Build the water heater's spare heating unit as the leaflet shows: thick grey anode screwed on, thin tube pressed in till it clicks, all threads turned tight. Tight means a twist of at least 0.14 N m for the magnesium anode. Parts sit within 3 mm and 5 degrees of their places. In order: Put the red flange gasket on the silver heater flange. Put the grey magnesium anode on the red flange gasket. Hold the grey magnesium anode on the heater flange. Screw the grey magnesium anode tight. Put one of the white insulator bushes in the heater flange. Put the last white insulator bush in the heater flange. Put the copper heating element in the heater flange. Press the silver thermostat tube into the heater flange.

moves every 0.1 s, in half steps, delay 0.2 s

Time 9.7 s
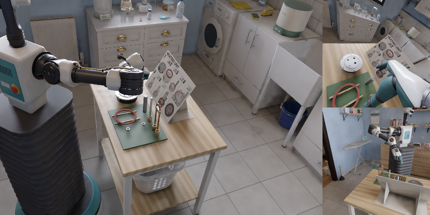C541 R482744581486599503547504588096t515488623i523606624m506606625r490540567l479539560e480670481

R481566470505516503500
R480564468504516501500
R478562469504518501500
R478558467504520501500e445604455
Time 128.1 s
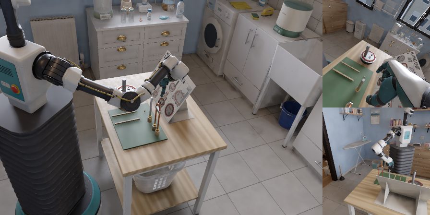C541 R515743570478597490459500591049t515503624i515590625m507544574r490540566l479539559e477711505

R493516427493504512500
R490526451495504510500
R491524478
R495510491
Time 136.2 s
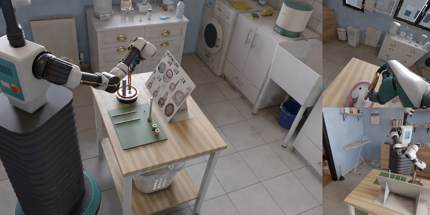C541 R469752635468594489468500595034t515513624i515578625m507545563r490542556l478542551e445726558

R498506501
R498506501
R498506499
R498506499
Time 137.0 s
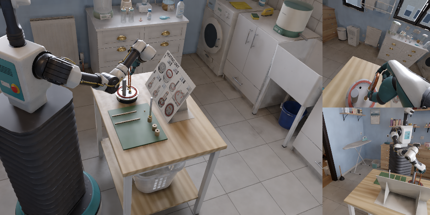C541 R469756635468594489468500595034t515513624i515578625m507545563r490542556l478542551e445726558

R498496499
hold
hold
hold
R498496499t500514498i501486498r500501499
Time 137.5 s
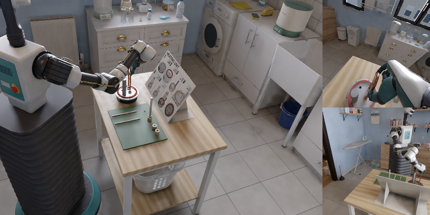C541 R469756635468594489468500595034t515513624i515578625m507545563r490542556l478542551e445726558

Rt500505500i500495500r500501500
Rt500499500i500501500r500499500
Rt500497500i500503500r500499500
Rt500495500i500505500
Rt501491500i501510500m500499505r500500503l501498502
Rt501494500m500499506r500499504l500499503
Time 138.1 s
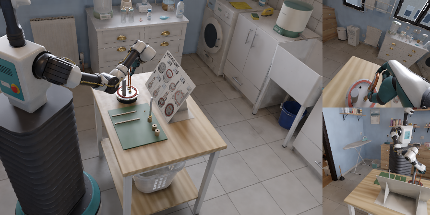C541 R469756635468594489468500595039t514510624i515582625m507545563r490542556l478542551e445726558

Ri500505500m500500506r500499508l500498506
R498492499m500500506
R498470499i500499500m500500505l500500503
R496444499i500499500r500500502l501500502
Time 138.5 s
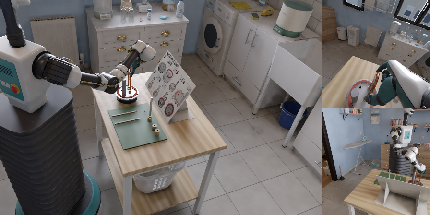C541 R469756635468594489468500595049t515504624i515590626m507544570r490540564l478539557e445726558

R496428499m500500502
R496432499r500500501
R498454499l500500501
hold
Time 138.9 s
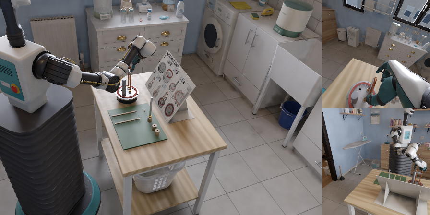C541 R469746635468594489469500595048t515504624i515589626m507544574r490540566l479539559e446724559

hold
hold
R506480492503496497500t500512500i500489500
R520466482506492492500
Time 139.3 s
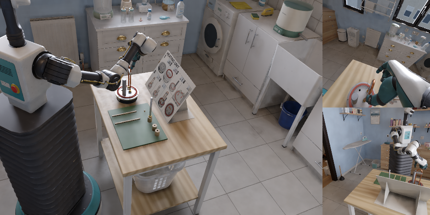C541 R469743635468594489468500595048t515504624i515589626m507544574r490540566l478539559e447723560

R539466464511484486500t500511500i500489500
R553482445513478482500t500510500i500488500
R562496426515472481500t500509500i500489500
R560506412515468481500t500509500i500494500
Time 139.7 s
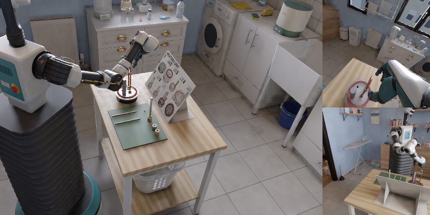C541 R478739628478597493458497591025t515519624i515573626m507544574r490540566l478539559e452722556

R553514401516468483500t500500499i500496499
R547518395515468481500t500505499i501491498m500500499r500500499l501500499
R544520392515468481500t500501500i500497500m499500500r500499500l501500500
R542518392513468480500t501508499i501493499m500500498r500500499l500500499
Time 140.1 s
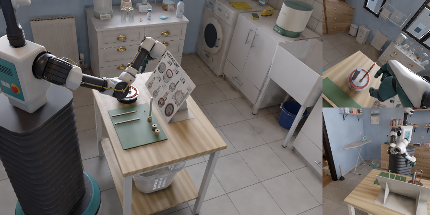C541 R487742612489599499442495581017t515523624i515566625m507544574r490540566l479539559e461725540

R540518395513470480500t499501501i499504501m500500501r500500501l500500501
R538516400515470479500
R537514404515468481500t499498501
R535512411516468483500
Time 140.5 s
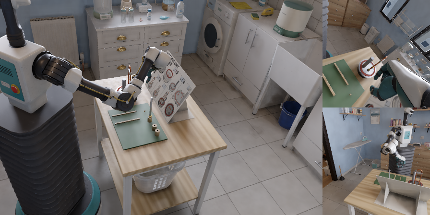C541 R496746593502600507426497568013t515527624i515565625m506544574r490540566l479539560e469725517

R533512422516470485500
R527512434515476487500
R521518450512480490500
R513522465507486494500
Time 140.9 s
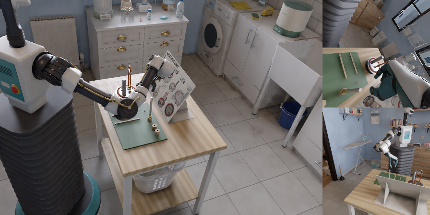C541 R503749577511597520414500551014t515526625i515567626m506544575r490540566l479539560e474717497

R507518481503492497500
R502510493
hold
hold
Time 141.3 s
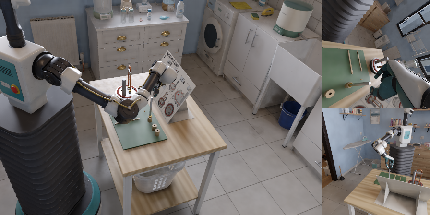C541 R505752573512597523411500546014t515526625i515567626m506544575r490540566l479539560e475714492

R498498501500500500500
hold
hold
hold
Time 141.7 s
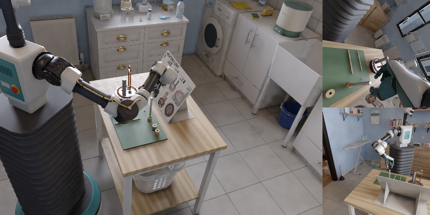C541 R505753573512597523411500546014t515526625i515567626m506544575r490540566l479539560e474715493

R496516499
R498534499
R498542501
R498534501
R498518501
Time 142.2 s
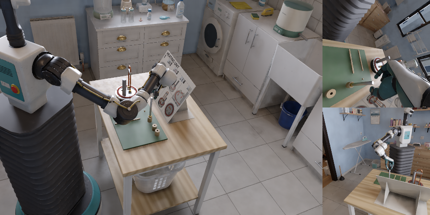C541 R505758573512597523411500546014t515526625i515567626m506544575r490540566l479539560e473717493

hold
hold
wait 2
Rt500507500i500495500
hold
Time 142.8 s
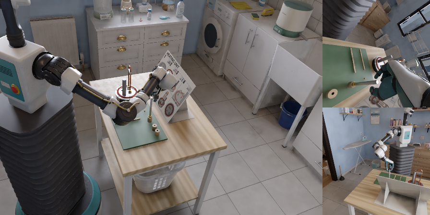C541 R505760573512597523411500546014t515526625i515567626m506544575r490540566l479539560e472719494

Ri500494500
Rt500506500i501494500
Rt500505500i501494500
Rt500505500i501494500
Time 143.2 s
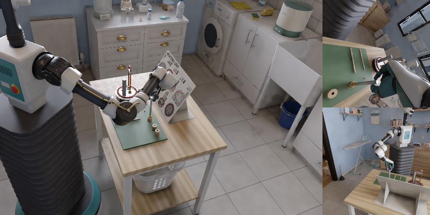C541 R505760573512597523411500546002t515535625i516560626m506544575r490540566l479539560e472719494

Rt500503499i500496499
Rt501507497i501492497m500500498r500500498l500500498
Rt501509496i501491496m500500497r500500497l501500497
R496498501t501511497i502491497m500500497
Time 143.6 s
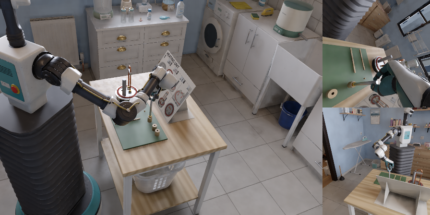C541 R505760573512597523411500546001t515535625i516558626m506544574r490540565l479539559e472719494

Rm500500497r500500497l501500497
Rt501510498m500500497r500500497
Rm500500497l500500498
Rt501509497i501490497m500500497r500500497l500500498
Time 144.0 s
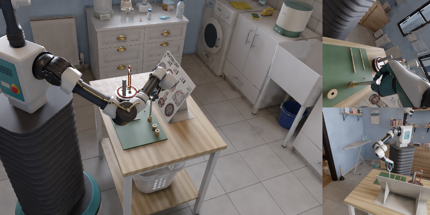C541 R505760574512597523411500546000t515536625i516558626m506544570r490540562l479539556e472719494

R498486499
R498468499m500500497r500501497l500501498
R493452504
R484450515502504499500m500500497l500501498
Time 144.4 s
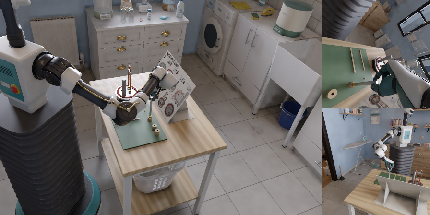C541 R505757573512597523411500546000t515536625i516558626m507544566r490540559l479540553e473717493

R464466533502510499500
R438490553500520500500r500501499l500501499
R415506566500526500500
R401508568500532500500
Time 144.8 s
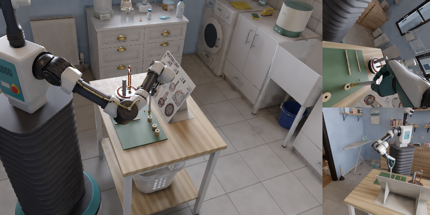C541 R498753580514597522415500553000t515536625i516558626m507544564r490541557l478541552e473717493

R394502564500534500500r499501499
R390494559500536500500
R392486558502534499500
R396480557502530499500
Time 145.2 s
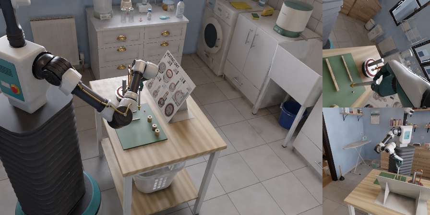C541 R481754591518597519427500568000t515536625i516558626m507544564r490542557l478541551e464731498

R403478561502524499500
R410476564500520500500
R418476568500516500500
R424476574500512500500
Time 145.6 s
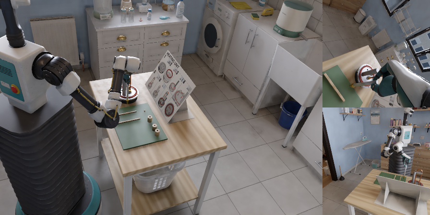C541 R462750603521597516441499581000t515536625i516558626m507544564r490542557l478541551e444748518

R433478584
R449482596
R476492597498496499500
R507502588499490498500
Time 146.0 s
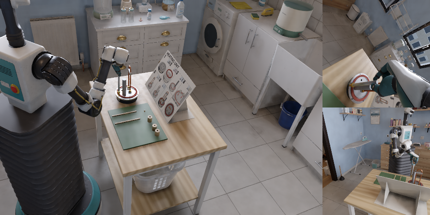C541 R451747617521597515444499583000t515536625i516558626m507544564r490542557l478541551e420749544

R528514569499488498500
R532522547501490498500
R524522526502494499500
R509514510502496499500t502510497
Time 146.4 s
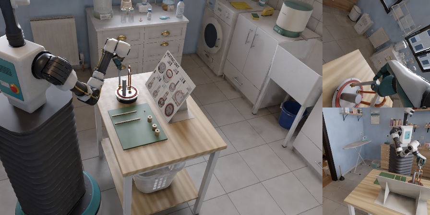C541 R454750632520597515439500579000t515536625i516558626m507544564r490542557l478541551e422743553

hold
hold
R498498499
hold
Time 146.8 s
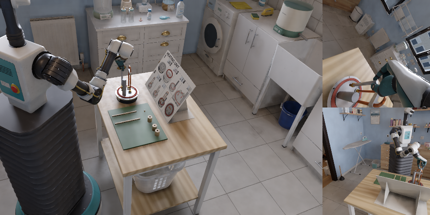C541 R456752633520597516438500578000t515536625i516558626m507544564r490542557l478541551e423743553

hold
hold
hold
R496498501
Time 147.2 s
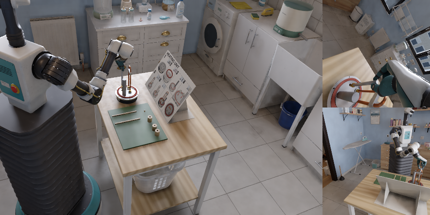C541 R456752633520597516438500578000t515536625i516558626m507544564r490542557l478541551e423743553

R496500501
R497502503
R497502503
R497504503
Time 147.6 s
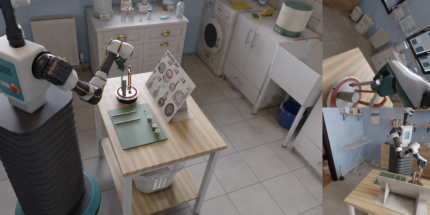C541 R456753633520597516438500578000t515536625i516558626m507544564r490542557l478541551e423743553

R497502503
R499504502
R498504501
R498504499
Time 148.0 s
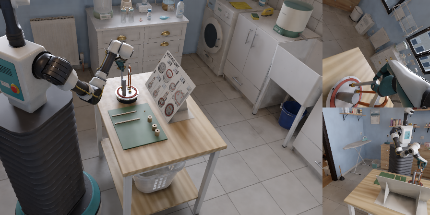C541 R456754634520597516438500578000t515536625i516558626m507544564r490542557l478541551e423743553

R498506499
R498506499
R497508497
R497506497
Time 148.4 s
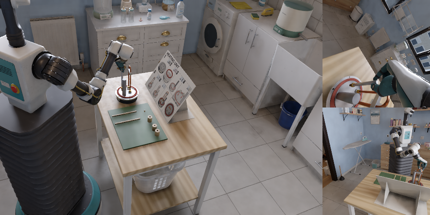C541 R456756634520597516438500578000t515536625i516558626m507544564r490542557l478541551e422743553

R499506496
R499506496
R499508496
R497508497
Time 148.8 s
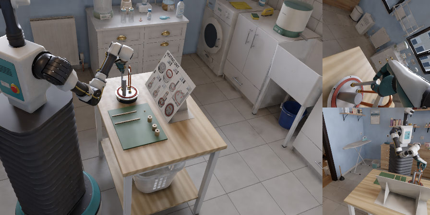C541 R456758634520597516438500578000t515536625i516558626m507544564r490542557l478541551e422744552

R497506497
hold
Rt503509497
hold
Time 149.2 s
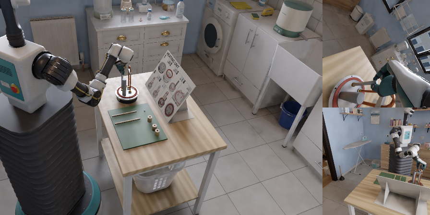C541 R456759633520597516438500578000t515536625i516558626m507544564r490542557l478541551e422745551

hold
Rt502518494i503483494m500500501r500500501l501500501
Rt503528488i505473487
R498498499t504534483i506467482m500501500
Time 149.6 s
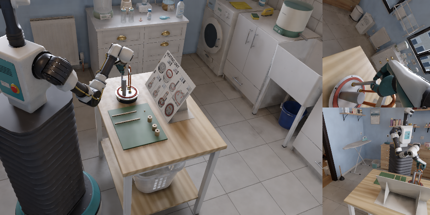C541 R456759633520597516438500578000t517536625i516557626m507544564r490542557l478541552e422745551

R498502499m500501499r500501499l500500499
R498506499m500501498
R498506499t503526489i505474487r500501498
R498506499t502518494i503481493m500500498r500501498l500501499
